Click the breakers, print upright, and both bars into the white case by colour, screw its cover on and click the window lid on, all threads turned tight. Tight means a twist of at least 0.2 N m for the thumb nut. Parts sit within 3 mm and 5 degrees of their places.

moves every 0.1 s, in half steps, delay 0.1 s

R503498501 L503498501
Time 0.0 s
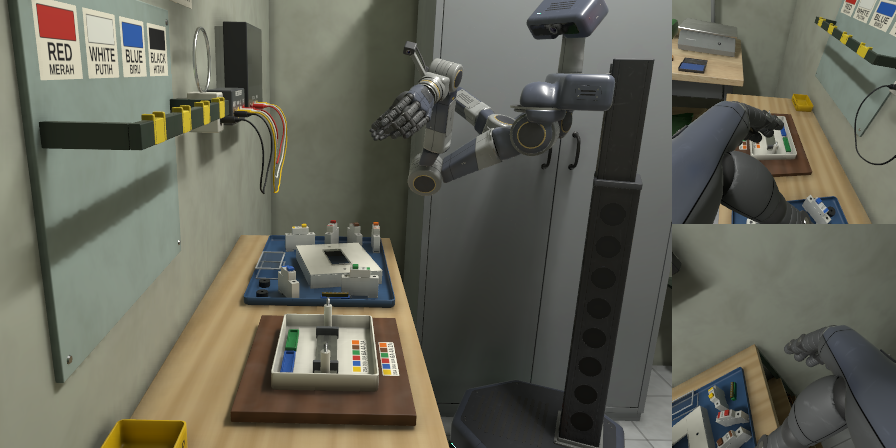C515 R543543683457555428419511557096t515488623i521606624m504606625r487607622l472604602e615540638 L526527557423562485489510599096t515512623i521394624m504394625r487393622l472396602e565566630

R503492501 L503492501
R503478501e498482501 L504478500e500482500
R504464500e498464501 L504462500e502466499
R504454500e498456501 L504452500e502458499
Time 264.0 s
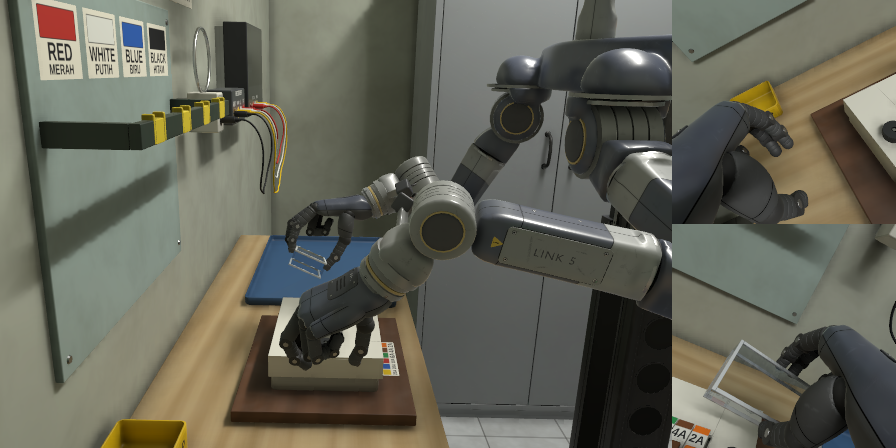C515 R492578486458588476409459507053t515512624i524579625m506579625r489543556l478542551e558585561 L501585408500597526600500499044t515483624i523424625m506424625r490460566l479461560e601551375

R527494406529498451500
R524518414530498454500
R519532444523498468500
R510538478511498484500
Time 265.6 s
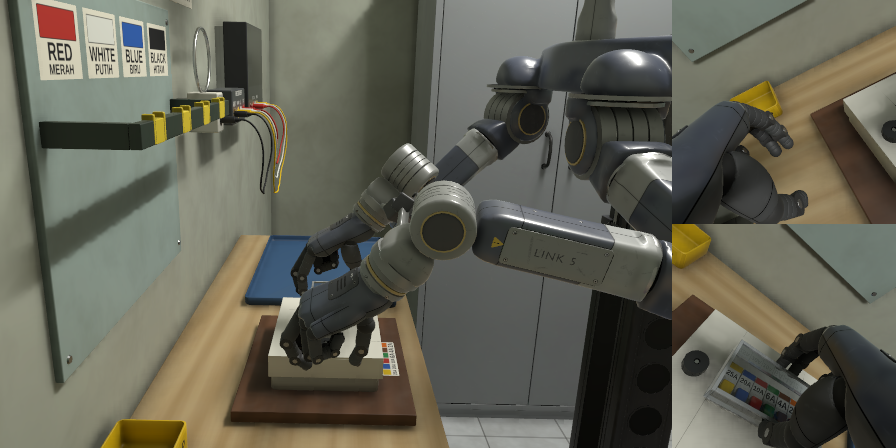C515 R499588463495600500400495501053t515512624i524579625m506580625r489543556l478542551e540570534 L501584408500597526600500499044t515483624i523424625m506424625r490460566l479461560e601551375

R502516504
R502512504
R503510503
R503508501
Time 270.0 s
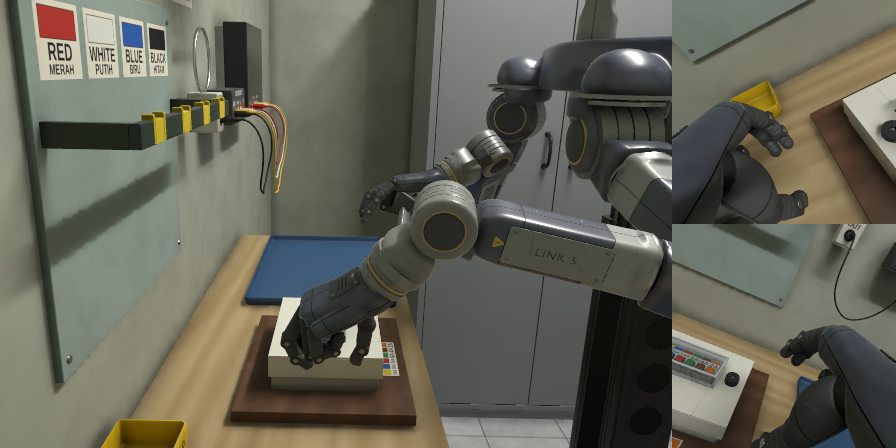C515 R528569500460587472408461507089t515495625i524598625m506598626r490540566l478539559e578592566 L501584408500597526600500498044t515483624i523424625m506424625r490460566l479461560e601551375

hold
hold
hold
hold
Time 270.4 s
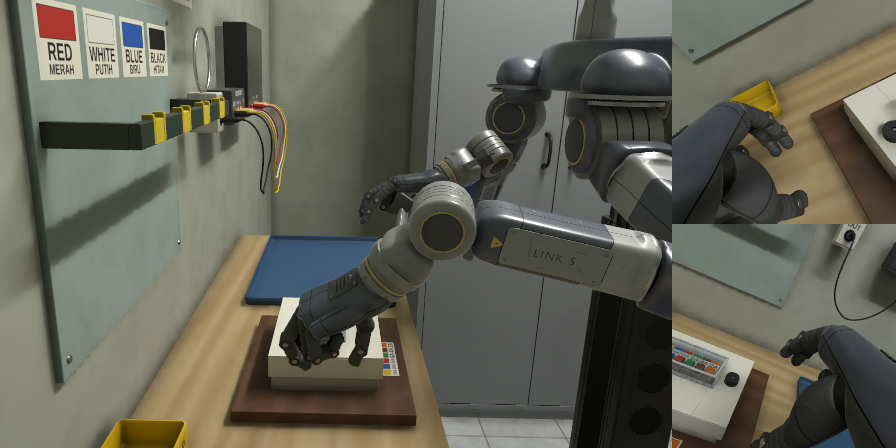C515 R527569500460587472408461507089t515495625i524598625m506598626r490540566l478539559e578592566 L501585408500597526600500498044t515483624i523424625m506424625r490460566l479461560e601551375

hold
hold
hold
hold
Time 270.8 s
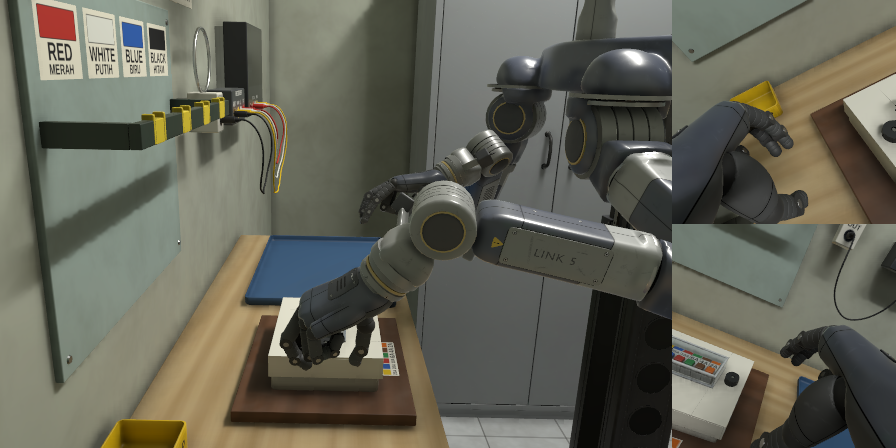C515 R528569500460587472408461507089t515495625i524598625m506598626r490540566l478539559e578592566 L501585408500597526600500499044t515483624i523424625m506424625r490460566l479461560e601551375

hold
hold
hold
hold
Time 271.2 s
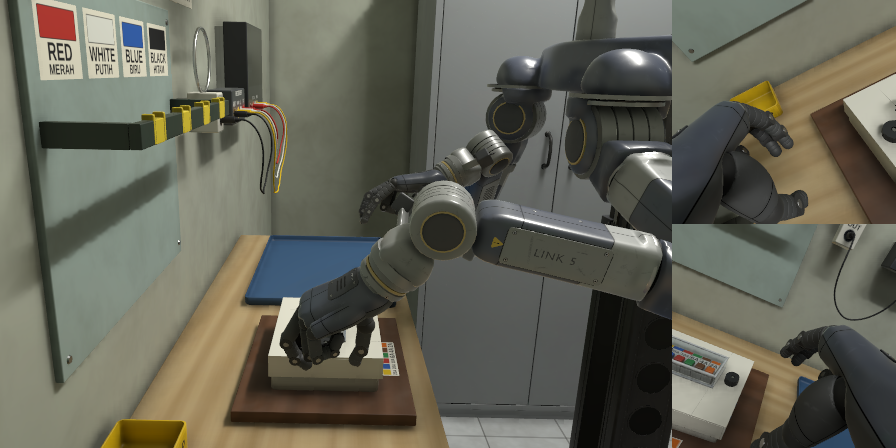C515 R528569500460587472408461507089t515495625i524598625m506598626r490540566l478539559e578592566 L501584408500597526600500499044t515483624i523424625m506424625r490460566l479461560e601551375

done
